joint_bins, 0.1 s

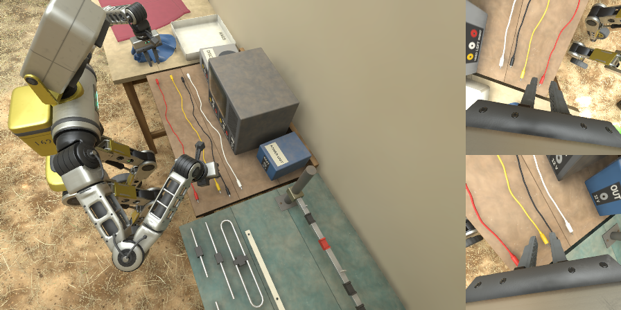R joints 25 61 -15 125 -114 90 -39, 425 -280 882, 41 17 -90, 90 -22 37, 24. L joints 54 75 -29 132 -81 107 -24, 319 287 959, 10 -10 -99, -97 -21 -8, 24. Torso joints 325. Base. Camera 315 -667 1732, 22 46 -86, 95 -31 7

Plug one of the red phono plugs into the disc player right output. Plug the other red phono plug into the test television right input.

138 124 116 127 121 141 127 56 126 129 119 131 118 128 125 56 130 128 128 128
